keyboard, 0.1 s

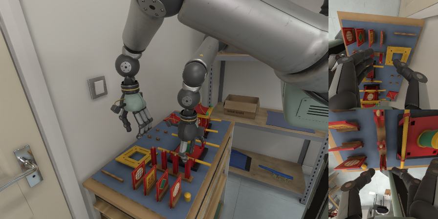R 73 418 538, 0 100 0, 51 0 86, 38, tips 0 -29 145, 23 103 129, 0 27 146, -23 102 129. L -121 307 548, 0 100 0, -86 0 50, 45, tips 0 32 145, 23 -30 147, 0 -30 147, -23 -30 147. Base. Camera 556, -2 39 92, 100 5 0

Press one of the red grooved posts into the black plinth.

R> f9 x8 thumb 0 2 0 middle 0 -1 0
